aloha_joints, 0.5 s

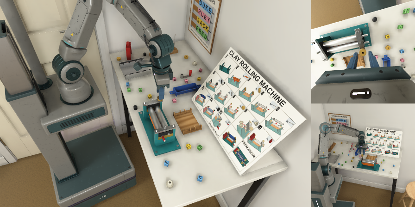R joints -9 29 -72 110 31 64 121, 361 -318 138, 0 0 -100, 29 96 0, 33. Torso joints 429. Camera 25 -932 796, 32 62 -72, 89 -46 0
[-0.152, 0.505, -1.248, 1.918, 0.540, 1.117, 2.121, 0.30, 0.429]

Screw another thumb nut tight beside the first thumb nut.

[-0.222, 0.434, -1.067, 1.886, 0.432, 1.082, 1.735, 0.36, 0.429]
